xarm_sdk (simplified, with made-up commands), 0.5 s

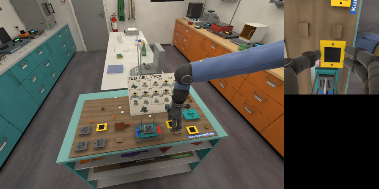R 569 -227 108, 1 0 -100, -100 -8 -1, 51, tips 0 -35 176, 15 38 178, -15 39 178. Base. Head -4 42. Camera 140 -13 756, 74 -4 -67, -6 -100 0
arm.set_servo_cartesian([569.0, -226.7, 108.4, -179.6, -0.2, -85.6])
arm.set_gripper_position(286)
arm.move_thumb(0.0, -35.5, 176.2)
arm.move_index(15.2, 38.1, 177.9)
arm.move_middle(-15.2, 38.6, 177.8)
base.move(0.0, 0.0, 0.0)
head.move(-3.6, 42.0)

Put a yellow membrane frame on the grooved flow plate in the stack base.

arm.set_servo_cartesian([571.7, -129.7, 190.8, -180.3, -0.7, -86.1])
arm.set_gripper_position(203)
arm.move_thumb(0.0, -26.5, 174.0)
arm.move_index(15.2, 29.7, 176.0)
arm.move_middle(-15.2, 30.7, 176.6)
base.move(-0.1, 0.0, 0.0)
head.move(-3.8, 42.0)
